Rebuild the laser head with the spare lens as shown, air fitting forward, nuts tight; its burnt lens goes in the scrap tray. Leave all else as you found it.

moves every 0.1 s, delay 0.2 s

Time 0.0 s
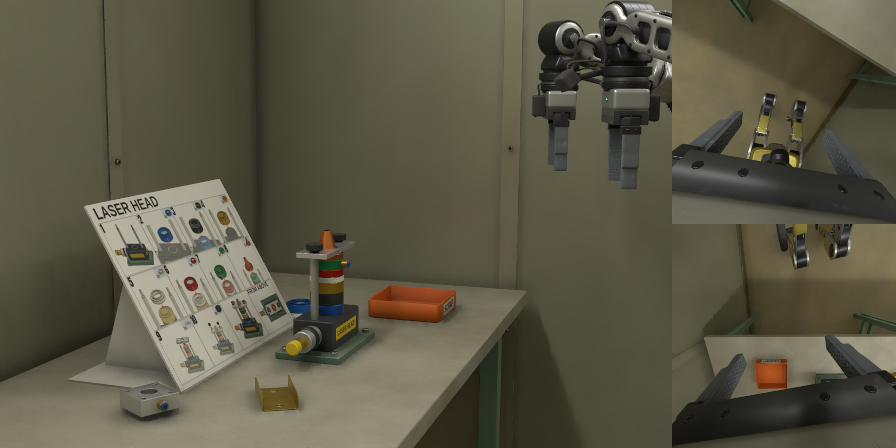C508 R595537672500600500487500401110e661507689 L599536589500600500513500599110e627502526

hold
B503500499
B512500495
B524500490
B536500486
B546499482
B554499479
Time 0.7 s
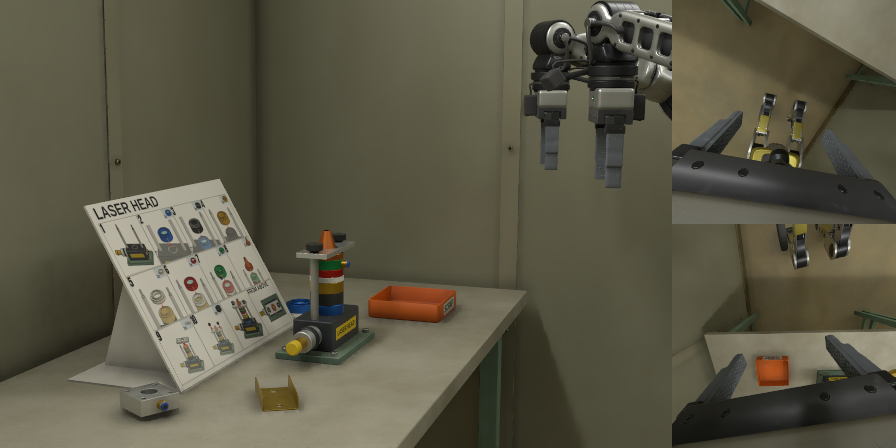C508 R589537676500600500484500401110e654507691 L590536592500600500516500599110e616502528

B560499476
B564498475
B565498474
L500500501 B564498474
R501500500 B561499475
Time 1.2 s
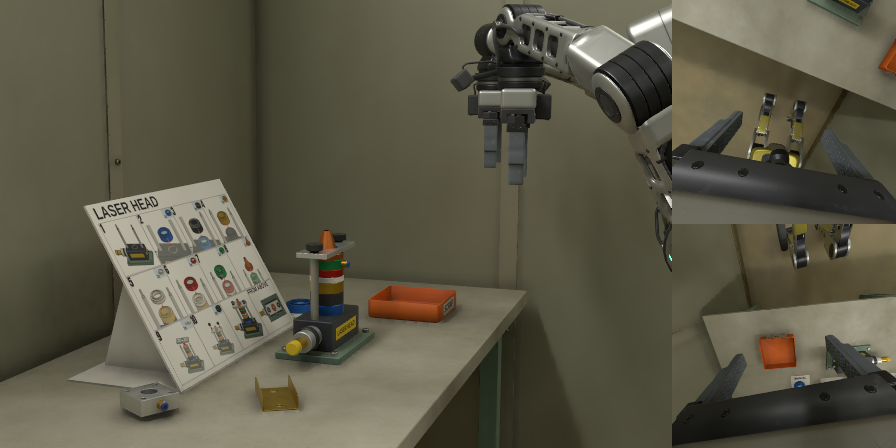C508 R564537690500600500475500403110e632507699 L558536607500600500525500597110e579502541

B556499478
B548499481
R500499500 B539499484
B528500488
B517500493
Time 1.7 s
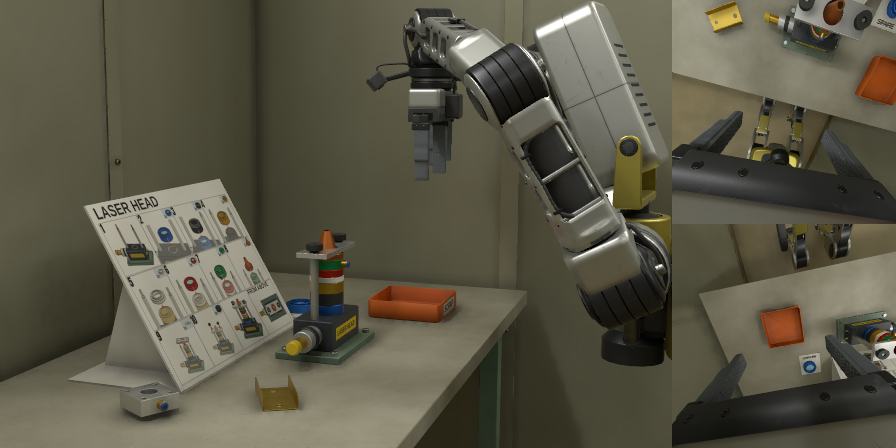C508 R545537704500600500468500405110e612507708 L532536622500600500532500595110e547502554

hold
hold
hold
hold
hold
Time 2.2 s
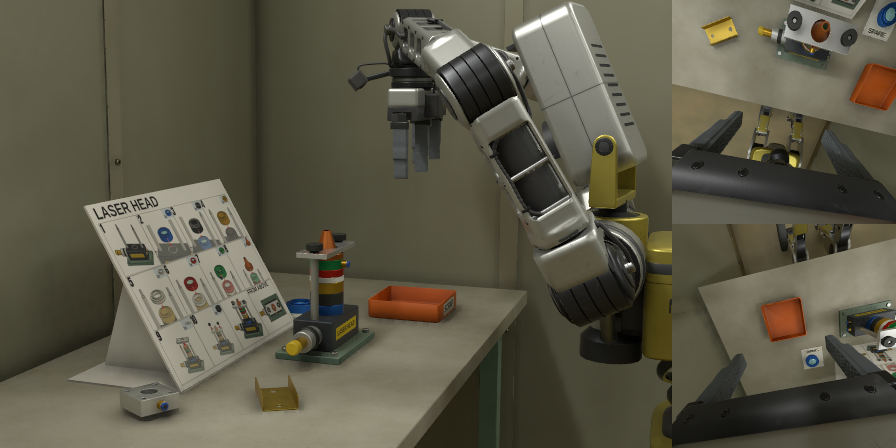C508 R542537706500600500467500406110e610507710 L529536624500600500533500594110e543502556

hold
hold
B500500505
B500500518
B500500534
R499500499 B500500548
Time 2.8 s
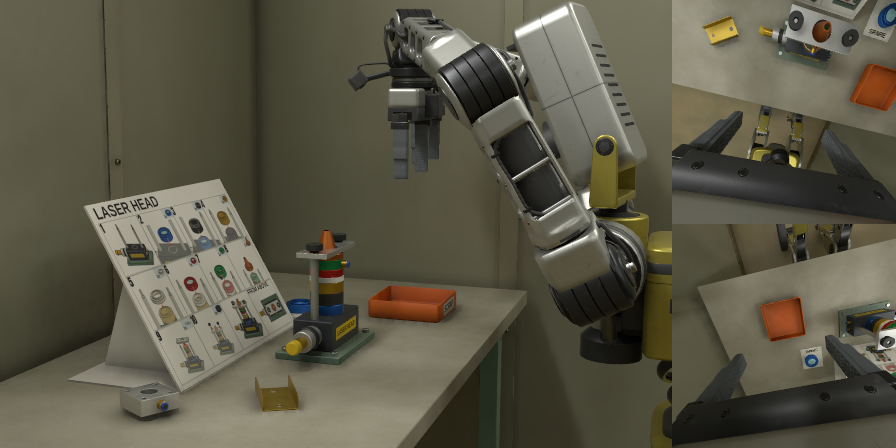C508 R540537705500600500469500405110e607507710 L528536622500600500531500595110e544502555

R499500499 L500500499 B500500559
R499500499 L500500499 B500500566
B500500570
B500500569
B500500564
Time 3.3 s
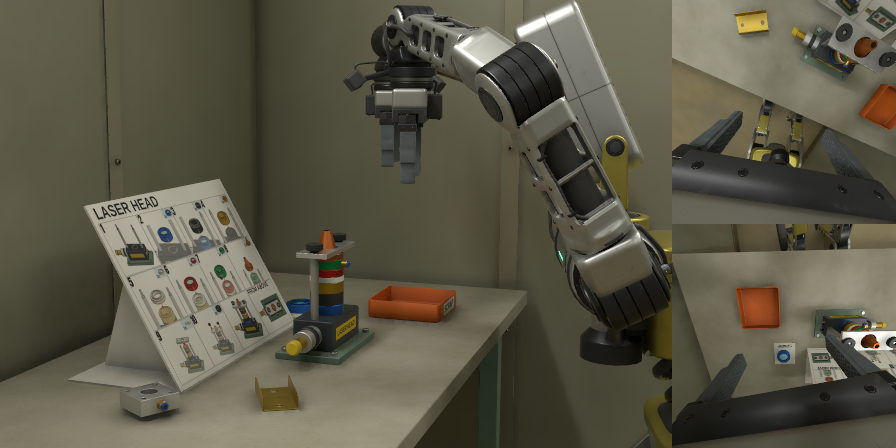C508 R522537689500600500488500401110e590507707 L527536605500600500512500599110e554502544

B500500554
B500500542
B500500528
R501500501 B500500513
R501500502 L500500501
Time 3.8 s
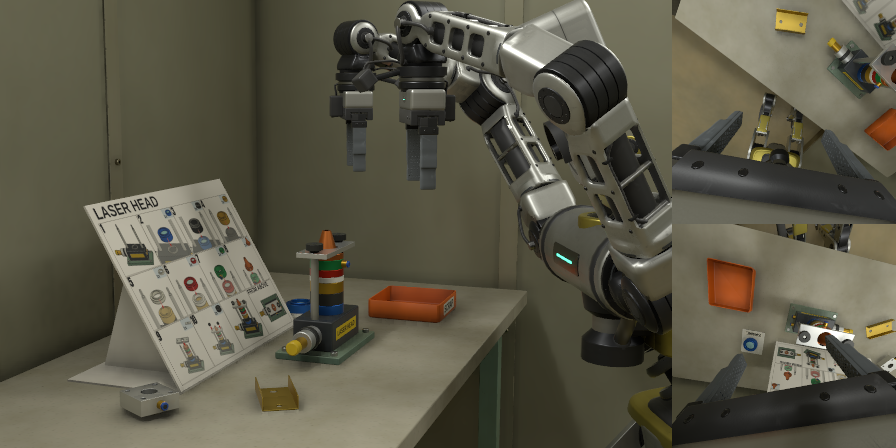C508 R507537668500600500508500400110e568507700 L529536588500600500492500600110e569502533

hold
hold
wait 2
R500500501500501500500
R501499503500502500500
R503499505499505501500
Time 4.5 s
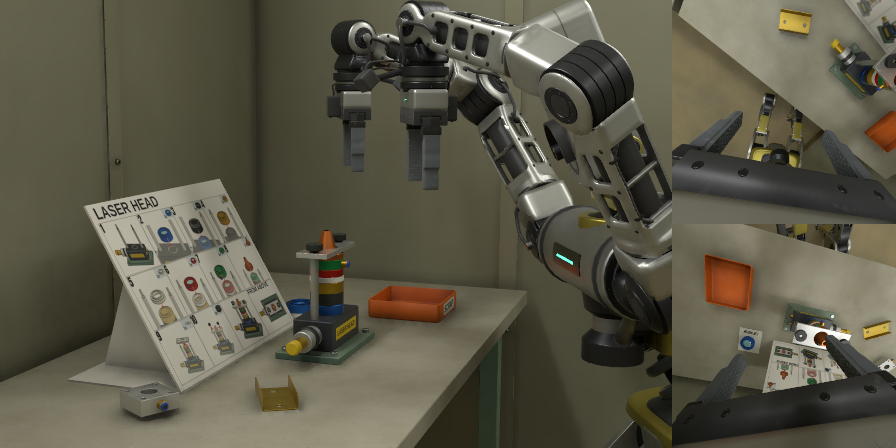C508 R507537668500600500509500400110e567507699 L529536587500600500491500600110e571502532

R504498508498508501500
R506497511498511501500
R507497514497514501500
R509497516496516501500
R510498518495518501500
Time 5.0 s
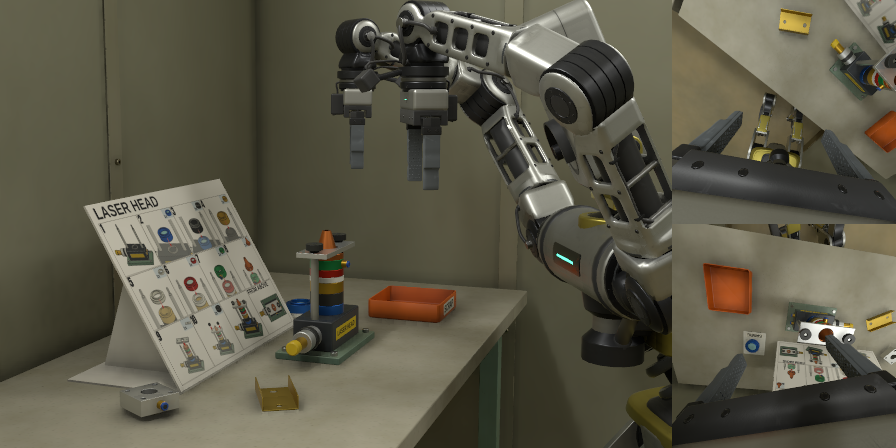C508 R509536671498600498498498400110e570508702 L529536587500600500491500600110e571502532

R512499519495521500500
R513500520494523500500e521506515
R515501520492524499500e522508516
R516502520490526499500
R516505520490527498500
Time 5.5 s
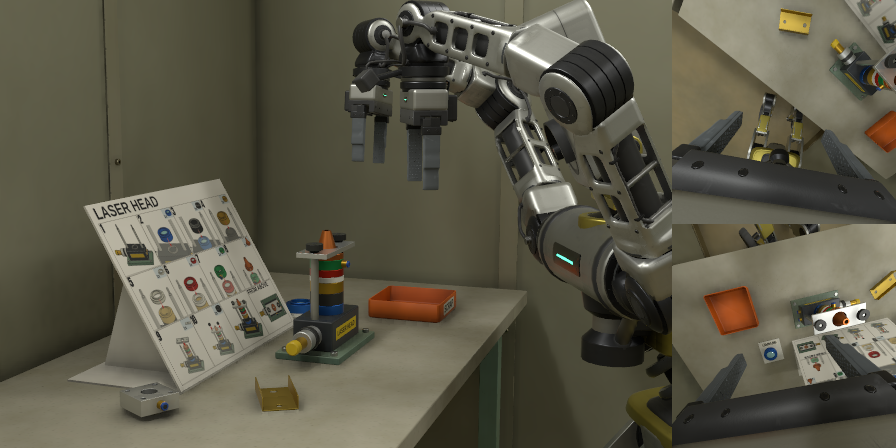C508 R515536682494599488458487410110e581512712 L529536587500600500491500600110e571502532

R517507518489528496500
R517509515487528494500
R516511512485528493500
R515514509485527491500
R514515505484526489500
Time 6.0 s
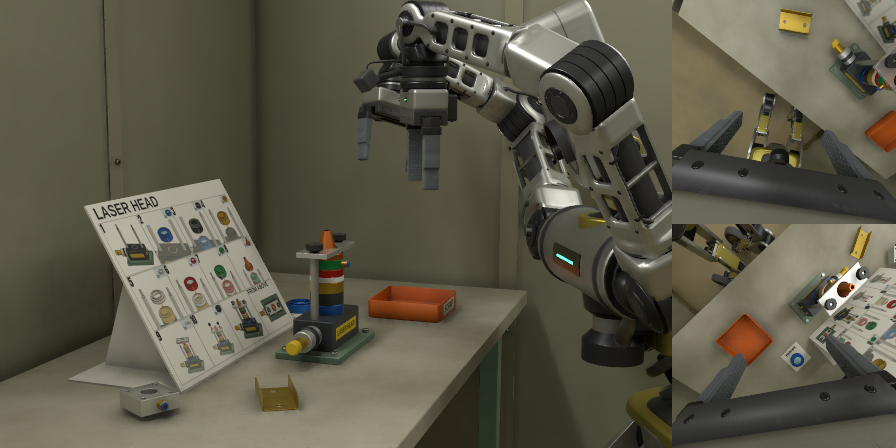C508 R524539691490595471419475448110e593523723 L529536587500600500491500600110e571502532

R513516500484526487500e510532517
R512517495484524486500e505536517
R510516490484522484500e501536515
R509515485484519481500e496534512
R508515482486517480500e493535510
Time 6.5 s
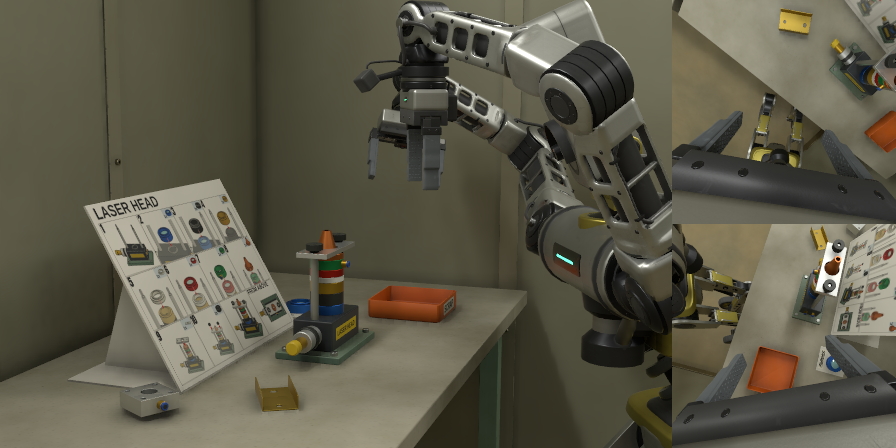C508 R531548691490585448401487498110e597541732 L529536587500600500491500600110e571502532

R507515482490513481500e487532507
R505515484494509484500e484529505
R503515484497507485500e481525503
R502513481500506486500e478522502
R502512479502504487500
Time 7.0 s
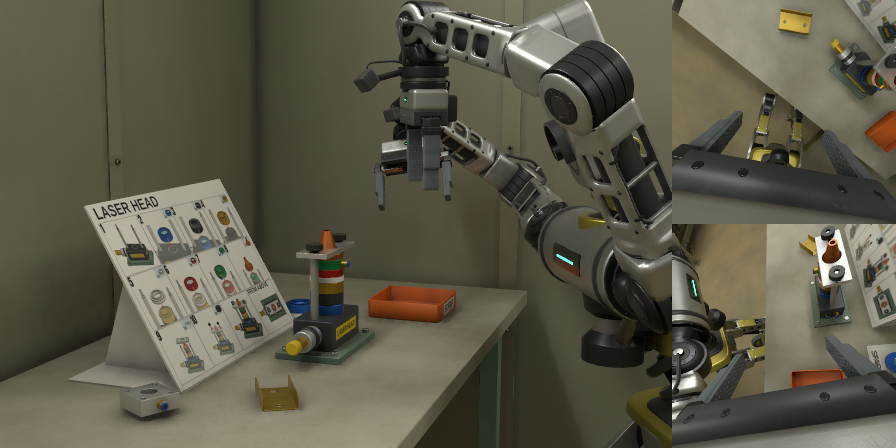C508 R535556682501574433405522523110e590557735 L529536587500600500491500600110e571502532

R502510477504503488500e473515497
R503508477506503489500e472509495 Le500498499
R504506476508503491500e472504494 Le500500499
R504504476510504492500e471500492 Le500502500
R504504477511504493500e473496490
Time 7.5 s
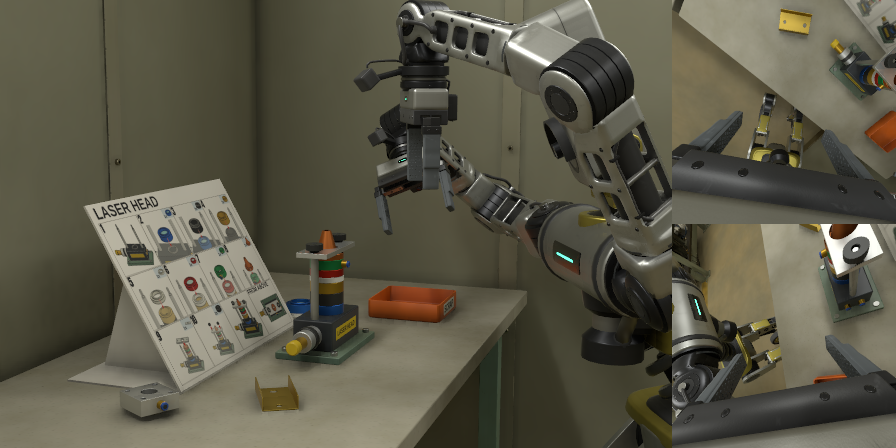C508 R536561670513577438415541532110e576564734 L529536587500600500491500600110e571501532

R505503479512504495500e475492490
R506503481513504496500e478487490
R505503483514505498500e479484489
R505502485514506499500e481484489
R505502487514507500500e484482489
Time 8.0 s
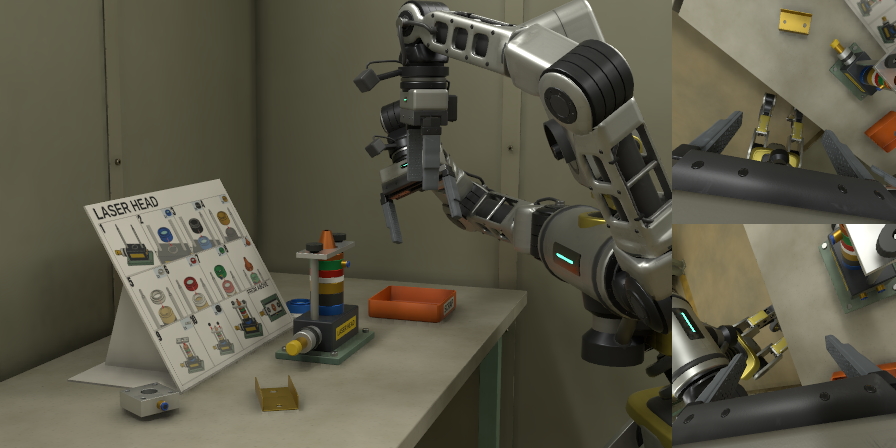C508 R538563660518586453422541546110e564560729 L529536587500600500491500600110e571502532

R505502489513507501500e487481489
R505502491513507502500e489481490
R504502494512507503500e491481489
R503501495511507504500e493482490
R503501496510507504500e495483491
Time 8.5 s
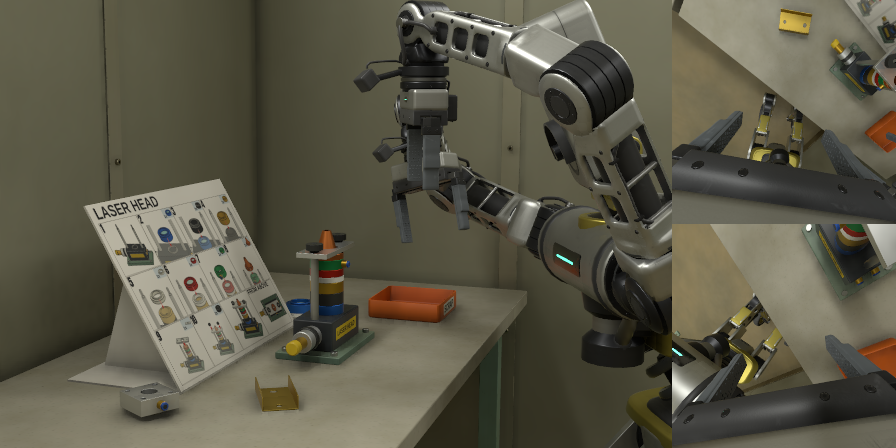C508 R541564653513596475429526565110e556550723 L529536587500600500491500600110e571502532

R502501498509506503500e497484492
R501501499508505503500
R501500499507505504500e499487494
R501500499506504503500
R501500500504503502500
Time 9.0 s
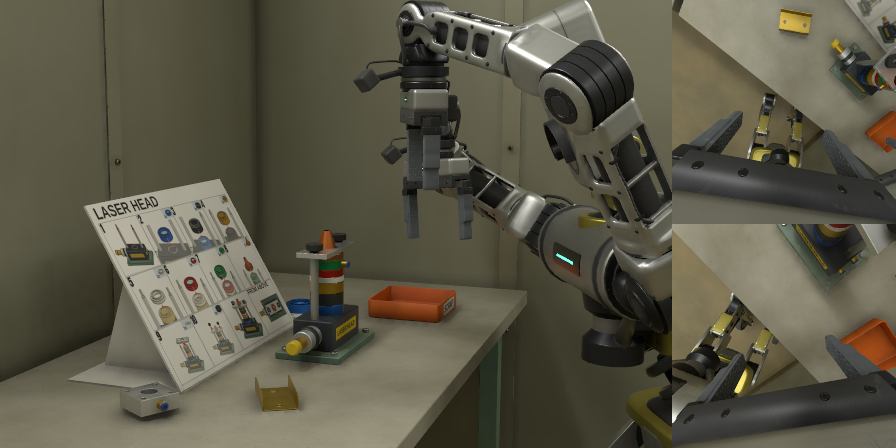C508 R542565651504600492436509576110e553542719 L529536587500600500491500600110e571502532

R501500500503503502500
hold
R500500500
hold
hold
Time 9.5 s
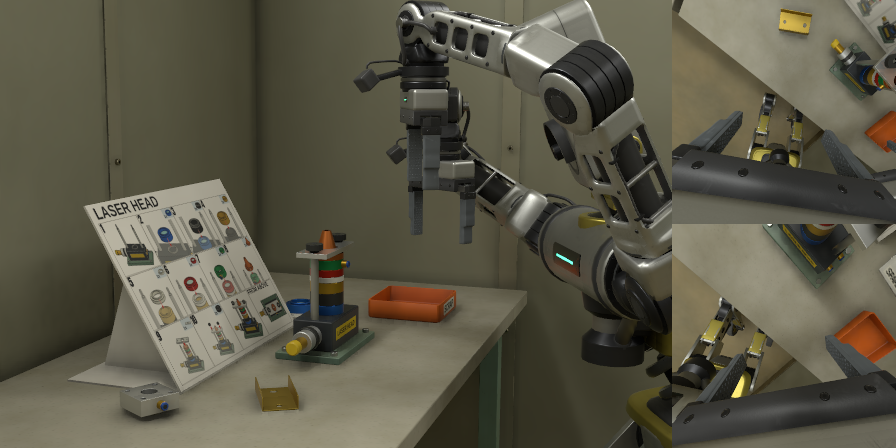C508 R543565651500600500441500581110e553538717 L529536587500600500491500600110e571502532

hold
B500500497
B500500486
B500500471
L500500501 B500500456
B500500444
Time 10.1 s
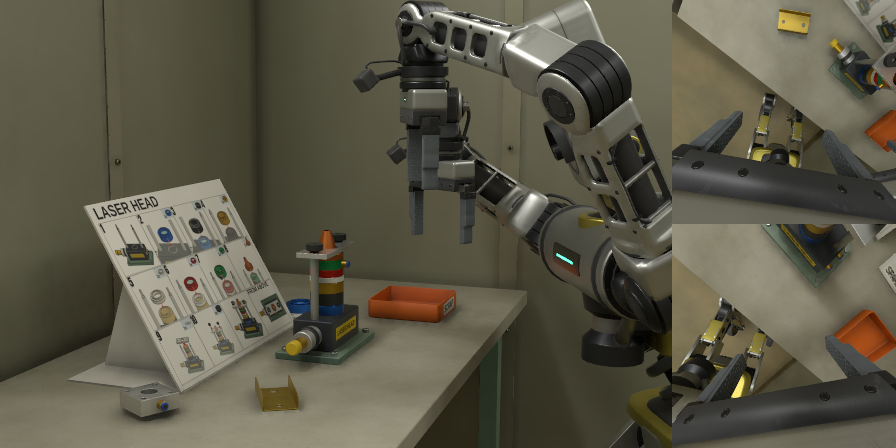C508 R544565653500600500443500582110e557538719 L529536589500600500493500600110e568502534

R501500501 L500500501 B500500436
B500500431
B500500430
B500500434
B500500442
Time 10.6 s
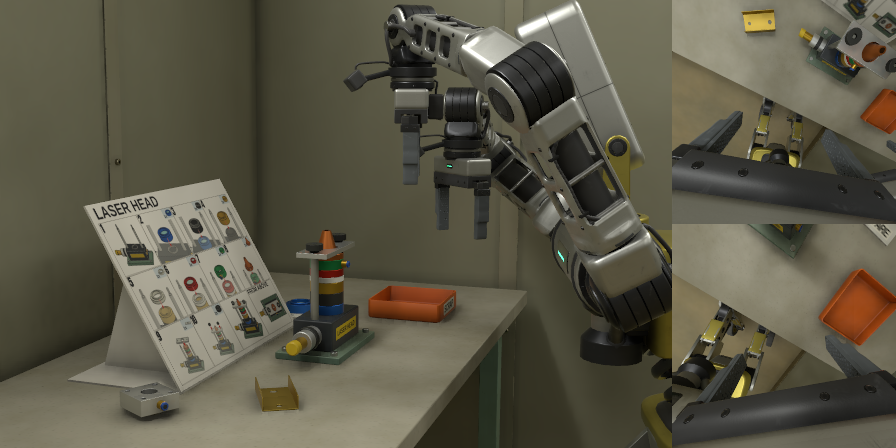C508 R555565666500600500460500592110e579538728 L527536607500600500513500599110e555502543

B500500454
B500500467
R499500499 B500500483
L500500499
hold
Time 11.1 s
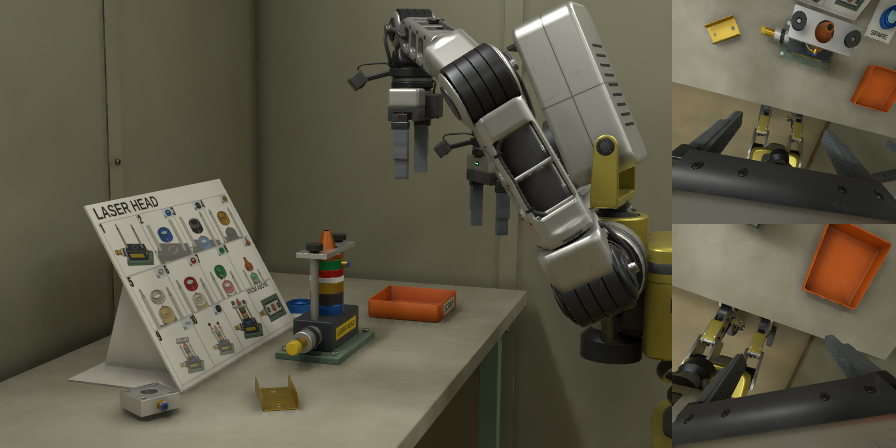C508 R567565676500600500479500598110e604538732 L528536624500600500533500595110e543502556

hold
L500500500
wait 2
L499501501500501500488
L497502502500503500460
L495504504500506500465
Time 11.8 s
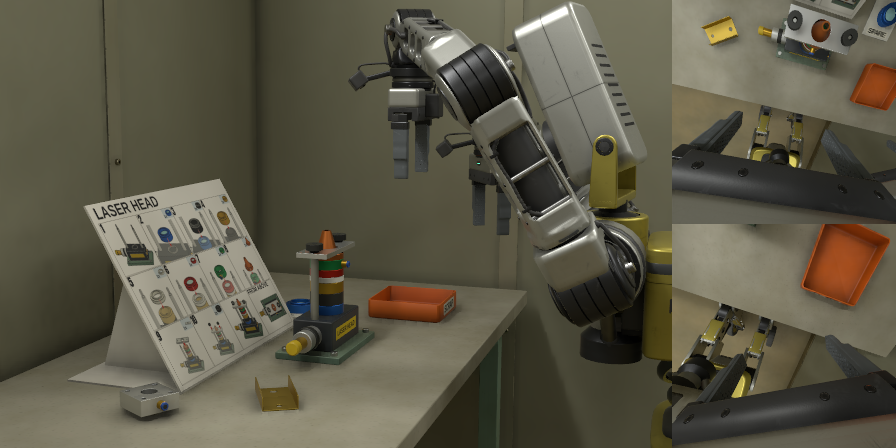C508 R568565676500600500480500598110e604538732 L528536624500600500533500594110e543502556

L493505505500509500474
L490507507500514500500
L487509509500519500497
L483512512500525500500e486510512
L480513513500531500500e485512513
